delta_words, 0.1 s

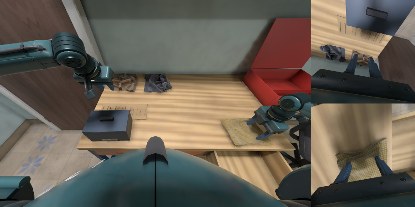R 489 495 259, 0 100 0, 1 0 -100, 69. L -205 304 357, -1 90 43, -100 0 -1, 32. Base. Head 0 49. Camera 1291, 0 75 66, 100 0 0

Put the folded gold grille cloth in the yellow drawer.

R left 1 down 3 near 19 tipaway 0 open 1 L right 0 B500500500
